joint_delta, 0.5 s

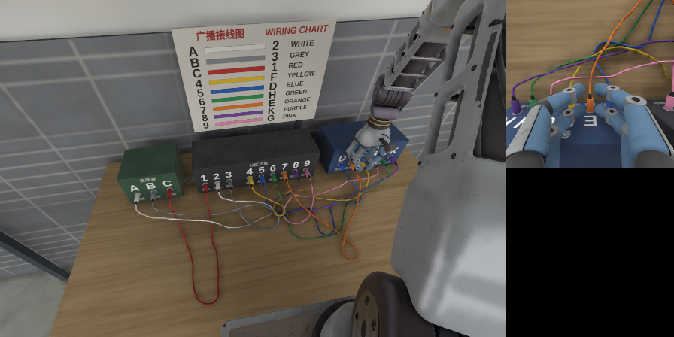R joints 29 43 103 -3 37 -118, 719 -272 92, -6 0 -100, -2 100 0, 12, tips 18 -14 147, 18 14 146, -18 15 147, -18 -15 147. Torso joints 486. Base. Head -10 47. Camera 251 176 637, 67 -12 -73, -17 -99 0

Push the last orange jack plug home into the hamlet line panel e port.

R524355559509570472533t500482500i500519500m500518500r500482500 B500500500
